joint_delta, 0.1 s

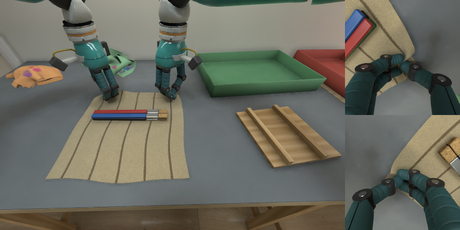R joints 76 14 -66 52 71 -82 -85, 527 3 16, -2 3 -100, -71 70 4, 0, tips 0 -7 143, 12 0 145, -12 -1 145. L joints 74 44 -77 74 -97 74 90, 526 187 16, -1 -2 -100, 70 71 -2, 0, tips 0 5 142, 12 -6 145, -12 -6 145. Torso joints 486. Base. Head 0 45. Camera 189 0 265, 71 0 -71, 0 -100 0

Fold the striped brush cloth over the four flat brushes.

R500499500498501501499500t500517492i500488494m500488494 L500500500499499500500500t500487493i500512495m500512495 B500500500 E499499
